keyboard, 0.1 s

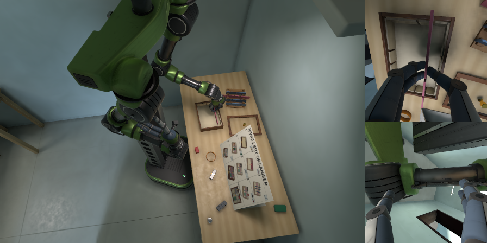R -175 763 405, -70 -64 32, -58 77 27, 126, tips 0 -75 146, 12 74 147, -12 74 147. L 168 1299 774, -14 99 1, 98 14 15, 0, tips 0 7 144, 12 -7 146, -12 -7 146. Base. Camera 2184, -4 88 47, 100 4 0

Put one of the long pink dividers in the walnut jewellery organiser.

-
